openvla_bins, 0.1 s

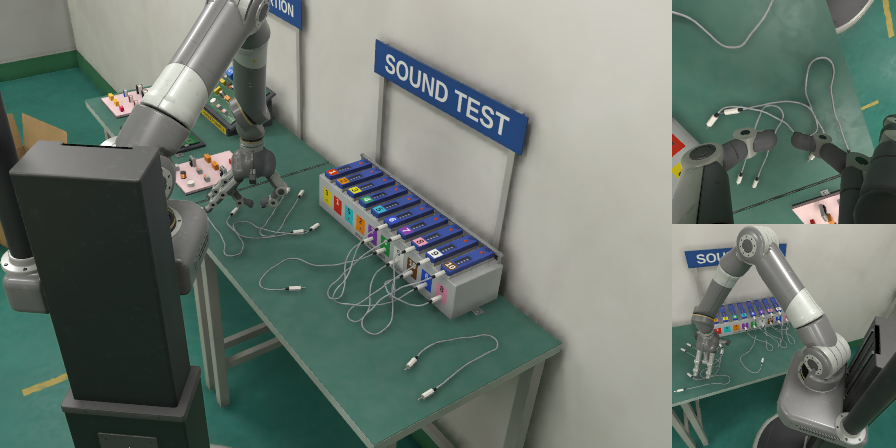R -208 -49 1863, 0 81 58, -100 1 -2, 16, tips 0 -21 158, 30 124 157, 0 19 160, -30 125 157. Base. Camera 1912, 1 -82 -57

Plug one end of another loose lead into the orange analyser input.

109 125 139 128 114 119 27 128 128 128 128 128 128 128 128 128 128 128 128 128 128 128
